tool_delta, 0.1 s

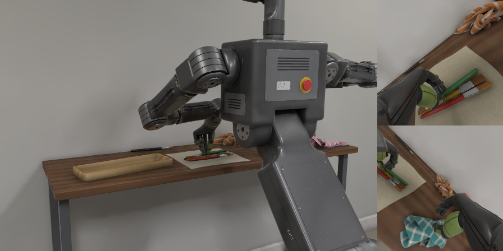R 356 247 1556, 0 100 0, -60 0 80, 25, tips 15 27 124, 24 66 126, 7 67 125, -10 40 66, -21 39 60. L 75 345 1483, 0 100 0, 52 0 -85, 5, tips 15 -36 125, 24 -57 125, 6 -55 125, -10 -42 59, -21 -40 53. Base. Camera 376, 0 16 99, 100 0 0

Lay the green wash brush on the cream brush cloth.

R500500500500500500501t500500500i500500500m500501500r500500500l500500500 L500500501500500500495t500498500i500501500m500501500r499500500l500500501
